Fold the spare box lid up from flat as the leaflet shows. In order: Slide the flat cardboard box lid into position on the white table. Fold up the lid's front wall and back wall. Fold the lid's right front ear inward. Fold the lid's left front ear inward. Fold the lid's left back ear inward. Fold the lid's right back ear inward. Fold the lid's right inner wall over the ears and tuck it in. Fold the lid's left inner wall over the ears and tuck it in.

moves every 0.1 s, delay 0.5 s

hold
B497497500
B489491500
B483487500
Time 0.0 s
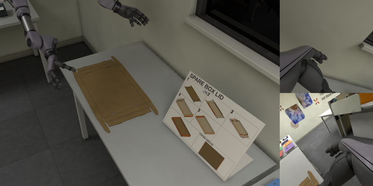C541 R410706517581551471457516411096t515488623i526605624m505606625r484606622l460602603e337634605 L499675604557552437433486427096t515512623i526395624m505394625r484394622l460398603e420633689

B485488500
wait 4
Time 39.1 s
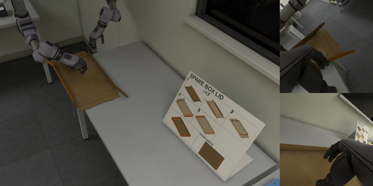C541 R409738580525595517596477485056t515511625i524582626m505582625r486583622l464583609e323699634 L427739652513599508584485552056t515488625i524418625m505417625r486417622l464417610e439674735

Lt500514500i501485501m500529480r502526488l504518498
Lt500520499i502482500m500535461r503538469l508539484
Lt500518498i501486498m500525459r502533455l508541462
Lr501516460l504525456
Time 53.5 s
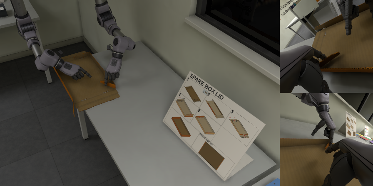C541 R411750575534592518590474464070t515489622i526605625m505544574r489540566l473538560e324699633 L459750574504600505544493590072t515512623i526395624m505457575r489460566l473463560e442698665

hold
hold
hold
hold
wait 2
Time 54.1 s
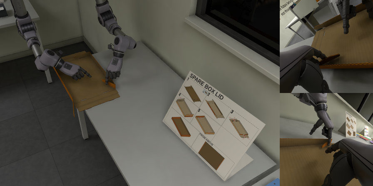C541 R411750575534592518590474464070t515489622i526605625m505544574r489540566l473538560e324699633 L460750575504600506544493589072t515512623i526395624m505457575r489460566l473463560e443698667

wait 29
L495497489t500493502i499507502
L491492477t500489501i499510501
L492480466500499500500t500487501i499512501
R501503500 L495472465500498501500t500488500i499511500
R501487501 L488478479499494506500t500489500i499510500
R500471498498498497500 L476490497498490511500t500489500i499510500
R494474487498497500500t503498501 L469499510497489514500t500489500i499510500
R488489472498496505500t507496501 L470501511497489513500t500489500i499511500
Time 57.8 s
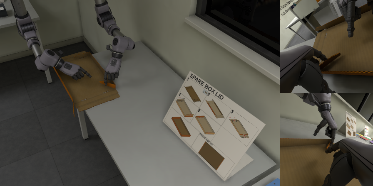C541 R411750575534592518590474464070t515489622i526605625m505544574r489540566l473538560e324699633 L457748569504600506544493590059t515504624i525404626m505457575r489460566l473463560e442698663

R487499461497496507500t507496500 L474501508497489512500t500499500i500504500
R487500458497496507500t504498500 L475502508497490511500t500491499i499510498m500500498r500500499l500500499
R486501461497496507500 L476505510497492510500t500503500i500502500m500500499l500499500
R486501463497495507500 L479506511497493508500t500499500i500503500l500499500
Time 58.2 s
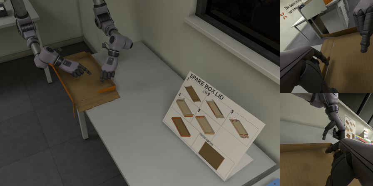C541 R411742574535592517590472466066t507493622i526605625m505544574r489540566l473538560e323699633 L450741563493600504535499594038t515490624i524417626m505457575r489460566l473463560e439697656

R487500461496495508500 L481507510497493507500t500499500m500500501l500500501
R487500462496495508500 L484507509497494506500t500488498i499510498m500500499l500500499
R487501462496495507500 L485509510498495506500t502473493i498525492m500500497r500500497l500500498
R487501461496495507500 L488510510498496505500t500500501i500498501m500500501r500500501l500501500
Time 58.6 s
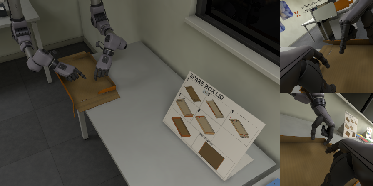C541 R406741559525596515594480473071t515488623i526605625m505544574r489540566l473538560e320700618 L439741566477597497521508598024t515481624i523428625m505456574r489460566l473463559e431700664

R488501462496495507500 L491510510499497503500i501489503m500500502l500500501
R488501461496495507500 L493511510499498501500l500500501
R488501462496495507500 L495513508500499501500
R487500461495495507500 L496517507500499501500
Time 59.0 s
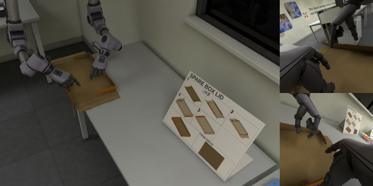C541 R400742543514598512597489480071t515488623i526605625m505544574r489540566l473538560e319699602 L431744570468594490510514599015t515475623i522434624m505456573r489460565l473462559e424701672

R488501462495495507500 L499516504
R489501466495495507500 L500514502
R493500478
L498510501t497500500
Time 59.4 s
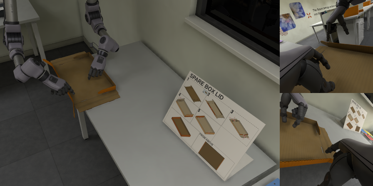C541 R394742526504600507599497488071t515488623i526605625m505544574r489540566l473538560e321695588 L427748574465593487506515599020t515478625i523429626m505456574r489460566l473462559e420701677

R498501500 Lt495500500
Lt494500500
R499502499
R501513497 Lt493501500
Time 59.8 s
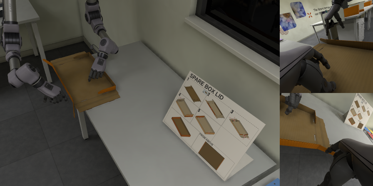C541 R390743511494600501600506495071t515488623i526605625m505544574r489540566l473538560e324689575 L427752575464592487505515599021t519478625i523429626m505456574r489460566l473462559e419700678

R506524494 Lt492501500
R521521495 Lt492501500
R534510499
R539503509 Lt492502501
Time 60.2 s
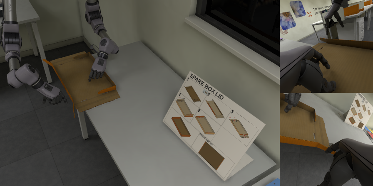C541 R389743510494600500600506495071t515488623i526605625m505544574r489540566l473538560e325688574 L427752575464593488505515599020t519478624i523429626m505456574r489460566l473462559e419700678

R533501520 Lt491502501
R523500531
R514500537i500501500 Lt490501500
R504500539
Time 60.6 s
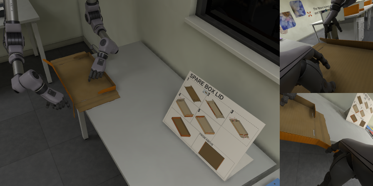C541 R395750509494600501600506495071t515488623i526605625m505544574r489540566l473538560e330687572 L427752575464593488505514599021t517478624i523429626m505456574r489460566l473462559e419700678

R494500536 Lt490501500
R483500530
R476500523 Lt489502500
R475500513i500502499
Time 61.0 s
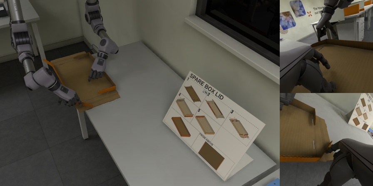C541 R407751518493600500600507495071t515488623i526604625m505544574r489540566l473538560e338689576 L427752575464593488505514599021t517479625i523429626m505456574r489460566l473462559e419700678

R478500506
R484500502 Lt489503500
R490500501
R495500500
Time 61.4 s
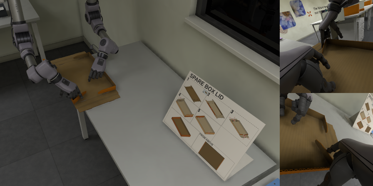C541 R404751532494600500600506495071t515488623i526604625m505544574r489540566l473538560e333696590 L427752575464592488504514599020t517478624i523429626m505456574r489460566l473462559e419700678

Ri500504499
Ri500503499 Lt488503500
hold
Lt488503499
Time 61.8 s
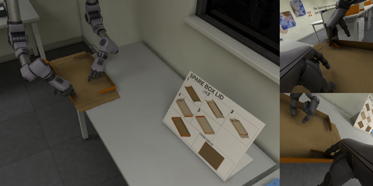C541 R395751535494600500600506495070t515488623i526603625m505544574r489540566l473538560e325697594 L426752575464592488504514599021t516478624i523429626m505456574r489460566l473462559e419700678

hold
R502500500i500499500
R510497499
R520492496
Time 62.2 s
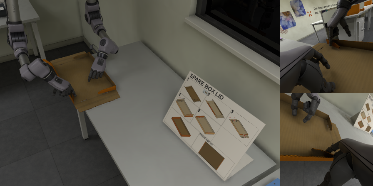C541 R395751534494600500600506495071t515488623i526605624m505544574r489540566l473538560e324697594 L426752575464592488504514599021t516478625i523429626m505456574r489460566l473462559e419700678

R528480490
R525472488500499500500
R501477505499496501500
R473491528500493501500
R456500543501491502500 Lt489503500
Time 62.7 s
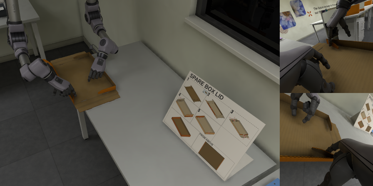C541 R396750534494600500600507495071t515488623i526605624m505544574r489540566l473538560e325697593 L426752575464592488504514599021t515479624i523429626m505456574r489460566l473462559e419700678

R454501545501490502500
R457500542500490501500
R456500543501490501500 Lt491506501
R455500544501490502500
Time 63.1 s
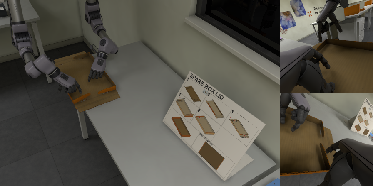C541 R404741532493600500600507497071t515488623i526605624m505544574r489540566l473538560e331696590 L427752575464592488504514599021t515479624i523429626m505456574r489460566l473462559e419700678

R456499544501490502500 Lt491506501
R457499543500490502500
R456500544501490502500 Lt491507500
R456500544501490502500 Lt492507500
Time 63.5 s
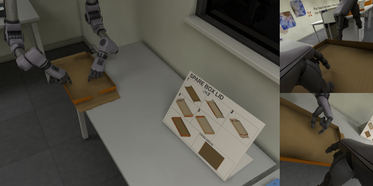C541 R386741549491600498599509511071t515488623i526605624m505544574r489540566l473538560e313698602 L426752575464592488504514599019t514477624i523429626m505456574r489460566l473462559e419700678

R458500543500490501500
R457499544500490501500
R457499544500490502500 Lt492507500
R457499544500490502500
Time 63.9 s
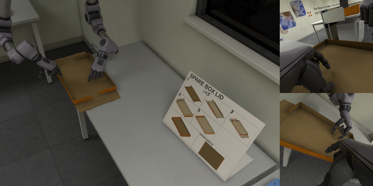C541 R367740567489599497596511524071t515488623i526605624m505544574r489540566l473538560e293693613 L426752575464592488504514599020t514477625i523429626m505456574r489460566l473462559e419700678

R461502541500491501500 Lt492508500
R475516527501494501500
R491529515
R509525519 Lt493507500
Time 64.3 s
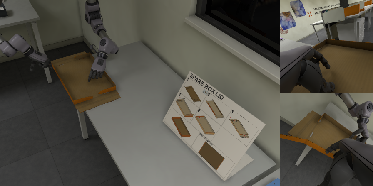C541 R349740585488599494592513538071t515488623i526605624m505544574r489540566l473538560e271680621 L427752575464592488504514599020t514478625i523429626m505456574r489460566l473462559e419700678

R518513531 Lt493507500
R527503530
R534501521
R539500506 Lt493508501
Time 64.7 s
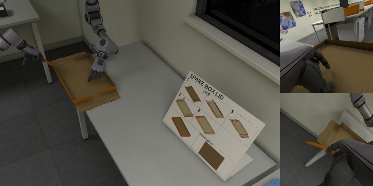C541 R334742600486599493586516549071t515488623i526605624m505544574r489540566l473538560e257664625 L426752575464592488504515599021t513479624i523429626m505456574r489460566l473462559e419700678

R539500496i500501500
R535499485
R529500478 Lt493509501
R518500471
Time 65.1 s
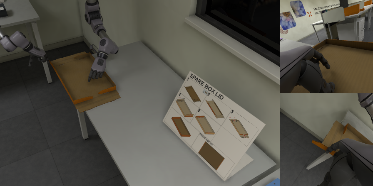C541 R340749610486599493586515549071t515488623i526604624m505544574r489540566l473538560e267672642 L427752575464593488504514599020t515478624i523429626m505456574r489460566l473462559e419700678

R508500469
R499500471
R495500478
R494500486
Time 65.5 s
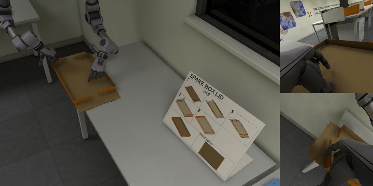C541 R356749609486599493586515549071t515488623i526605625m505544574r489540566l473538560e286683650 L427752575464593488504515599020t515478624i523429626m505456574r489460566l473462559e419700678

R495500492
hold
R499501500i500499500 Lt492508500
hold
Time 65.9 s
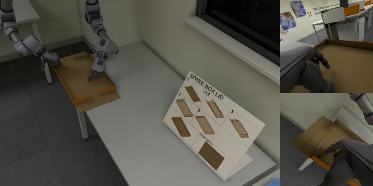C541 R361749597486599493586515549071t515488623i526605624m505544574r489540566l473538560e291690639 L427752575464593488504515599021t515479624i523429626m505456574r489460566l473462559e419700678

hold
R499500500i500501500
hold
R503499506t500503501i499492501
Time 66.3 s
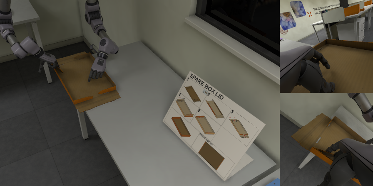C541 R359749593486599493586515549071t515488623i526605624m505544574r489540566l473538560e289690634 L427752575464593488504515599021t515479624i523429626m505456574r489460566l473462559e419700678

R510496515t500506501i499487501
R512488526500501500500t500509501i499488500 Lt492507501
R508475534t500510500i499491500
R499473530503501497500t500511500i499491500 Lt492507501
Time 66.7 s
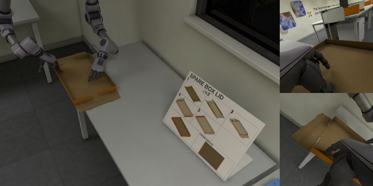C541 R359749593486599493586515549072t515488623i526606624m505544574r489540566l473538560e289690634 L427752575464593488504515599021t515479624i523429626m505456574r489460566l473462559e419700678

R493482518508503492500t500511500i499490500
R489492506512505489500t500511500i499489500
R487496503513506487500t500511500i499489500 Lt492509500
R487497503513508487500t500511500i500494500
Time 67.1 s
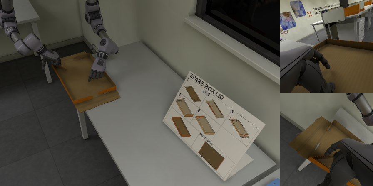C541 R362745600486599493586515548057t515496624i525592625m505544574r489540566l473538560e292690640 L427752575464593488504515599021t515478624i523429626m505456574r489460566l473462559e419700678

R486499504512509488500t500510500i500495500
R488500505511510488500t500499500i500497500
R490501508510511488500t501512498i499482496m500500498r500501498l500500498
R494502512510513488500t500499500i500499500m500500499r500501500l500500499
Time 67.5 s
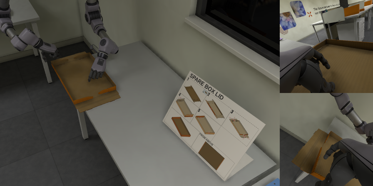C541 R360738607498600505589500545037t515510624i523579625m505544574r489540566l473538560e284685643 L427752575464592488504515599021t515478625i523429626m505456574r489460566l473462559e419700678

R497503516509515487500t499502500i500503501m500500501r500500501l500500501
R500504519508518487500t499498501m500500501l500500501
R503505521507518488500
R504507523506518489500
